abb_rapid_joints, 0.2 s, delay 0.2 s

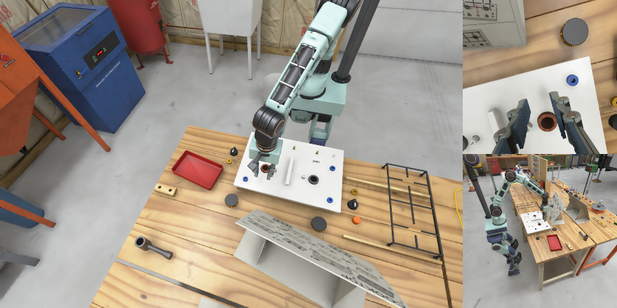R joints -6 30 -24 98 14 54 -23, 523 -101 985, 0 -1 -100, 1 -100 1, 34. Torso joints 371. Base. Camera 934 -41 1717, -52 -22 -82, -31 95 -6
MoveAbsJ [-6.4,30.4,-23.6,98.1,14.0,54.4,-23.1], vmax, fine, tool0;
g_MoveTo 34.3;
Set_torso [370.9];
Set_base [0.0,0.0,0.0];

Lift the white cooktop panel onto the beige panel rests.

MoveAbsJ [-15.6,20.3,-23.7,113.6,10.5,48.6,-14.5], vmax, fine, tool0;
Set_base [0.1,0.0,0.0];
